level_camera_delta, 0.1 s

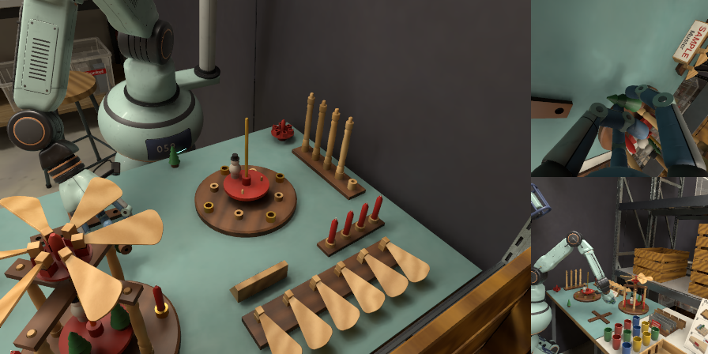R -276 573 513, 50 82 -28, 46 -53 -72, 28, tips 0 29 102, 17 9 147, -17 8 147. Base. Camera 1432, 2 62 78, 100 -4 0

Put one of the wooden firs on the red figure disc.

R535488522528521484486t500500500i495501498m507505498 B500500500
